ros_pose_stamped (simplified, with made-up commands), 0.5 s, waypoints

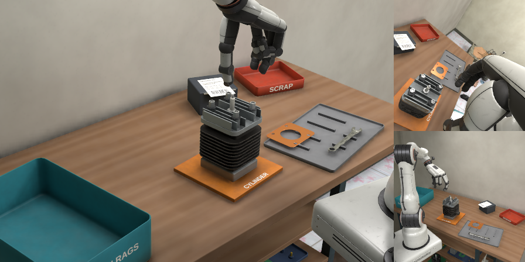R 423 212 320, 2 -1 -100, 29 -96 1, 80, tips 21 15 177, 33 117 178, 9 117 178, -14 57 94, -30 55 85. Base. Camera -661 964 904, 75 -44 -49, -49 -87 2
pose: {position: {x: 0.4228, y: 0.2123, z: 0.3202}, orientation: {x: 0.989, y: 0.145, z: 0.007, w: 0.004}}
gripper: {position: 0.0801}
thumb: {thumb_x: 0.0214, thumb_y: 0.0155, thumb_z: 0.1765}
index: {index_x: 0.0334, index_y: 0.1168, index_z: 0.1780}
middle: {middle_x: 0.0085, middle_y: 0.1169, middle_z: 0.1780}
ring: {ring_x: -0.0141, ring_y: 0.0570, ring_z: 0.0942}
little: {little_x: -0.0301, little_y: 0.0551, little_z: 0.0846}
base: {forward: 0.0000, left: 0.0000, turn_left: 0.000}

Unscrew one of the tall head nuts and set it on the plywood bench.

pose: {position: {x: 0.4202, y: 0.2180, z: 0.3193}, orientation: {x: 0.991, y: 0.134, z: 0.000, w: -0.004}}
gripper: {position: 0.0800}
thumb: {thumb_x: 0.0215, thumb_y: 0.0154, thumb_z: 0.1765}
index: {index_x: 0.0334, index_y: 0.1166, index_z: 0.1780}
middle: {middle_x: 0.0086, middle_y: 0.1168, middle_z: 0.1779}
ring: {ring_x: -0.0143, ring_y: 0.0571, ring_z: 0.0946}
little: {little_x: -0.0294, little_y: 0.0554, little_z: 0.0843}
base: {forward: -0.0001, left: 0.0000, turn_left: 0.000}
